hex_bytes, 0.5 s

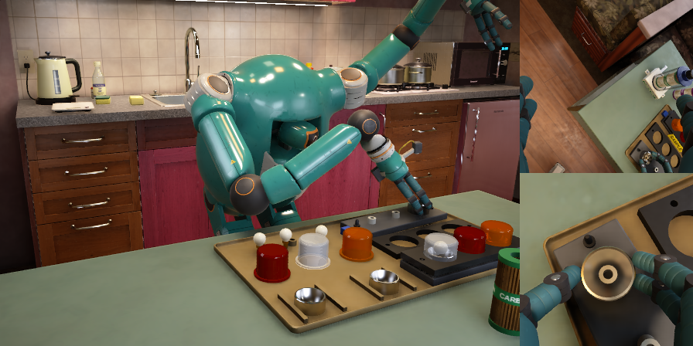R 377 374 1071, 61 79 4, 6 0 -100, 46, tips 0 -31 146, 12 31 147, -12 32 147. L 657 -13 1352, 47 78 -42, -25 -34 -91, 126, tips 0 75 145, 12 -74 147, -12 -74 147. Base. Camera 418, 0 27 96, 100 -1 0

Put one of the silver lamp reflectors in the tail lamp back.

80080080080080080083480079C803800854802800866801800800800800800800000800800800800800800800800800800800800
